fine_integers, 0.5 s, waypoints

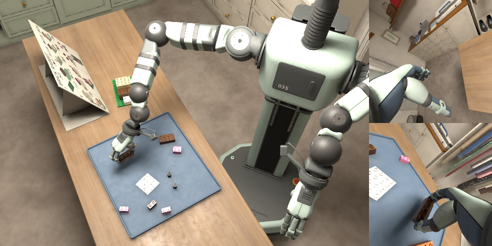R 445 -502 71, -1 0 -100, 89 -46 -1, 57, tips 13 4 105, 20 74 105, 6 74 105, -8 36 47. L 571 91 390, 0 0 -100, -100 0 0, 81, tips 13 10 103, 18 -89 104, 3 -89 105, -11 -90 102. Base. Camera 996 -12 1280, -53 -23 -82, -41 91 0
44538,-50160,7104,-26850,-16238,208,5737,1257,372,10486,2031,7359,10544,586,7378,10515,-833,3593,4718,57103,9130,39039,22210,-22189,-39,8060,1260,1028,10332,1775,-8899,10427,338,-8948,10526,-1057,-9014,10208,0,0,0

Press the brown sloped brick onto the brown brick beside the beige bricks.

38958,-53344,7696,-30832,-6099,205,4288,1536,4051,9766,1881,5388,10333,487,5449,10117,-829,3507,4702,57120,9104,39025,22203,-22182,-24,8060,1260,1028,10332,1776,-8899,10427,338,-8948,10526,-1057,-9014,10209,-43,-39,0
